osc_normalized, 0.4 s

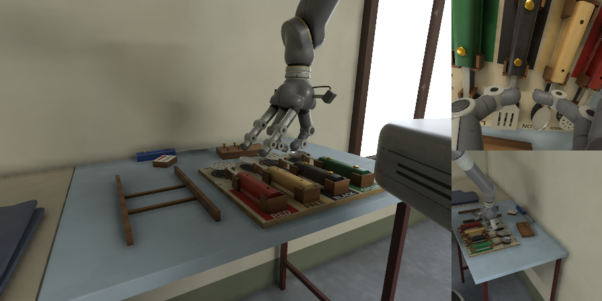R 459 194 78, -6 9 -99, -56 82 11, 16, tips 0 -21 158, 30 122 159, 0 19 160, -30 125 157. Camera -166 371 248, 97 -2 -26, -3 -100 -2

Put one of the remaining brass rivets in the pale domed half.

[0.492, 0.236, -0.006, -0.009, -0.015, 0.000, 0.79, 0.000, 0.000, 0.000, 0.000, 0.000, 0.000, 0.000, 0.000, 0.000, 0.000, 0.000, 0.000]
